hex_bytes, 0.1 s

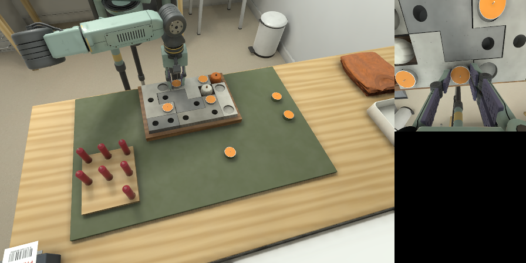R -64 626 614, 0 100 0, -99 0 -16, 36. Base. Camera 701, 2 85 53, 100 -3 0

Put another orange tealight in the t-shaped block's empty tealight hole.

800800800800800800923800800800
